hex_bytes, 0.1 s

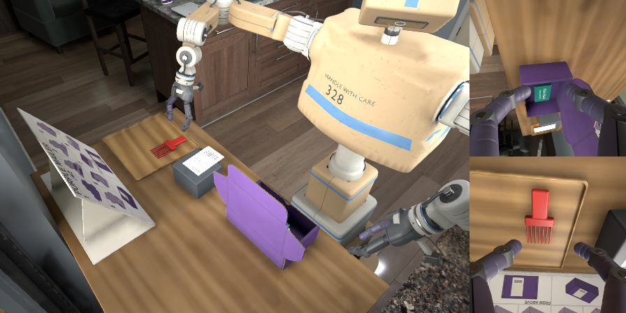R -197 719 886, -25 94 -24, 68 -1 -74, 62, tips 0 -39 146, 0 39 147. L 285 655 382, -47 86 20, -65 -19 -74, 40, tips 0 28 146, 0 -28 147. Base. Camera 830, 0 71 71, 100 -1 0

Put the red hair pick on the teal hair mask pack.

7FF7F87FD8008008008258008008008008008007FC804804800800800AF2800800800800800800800800800
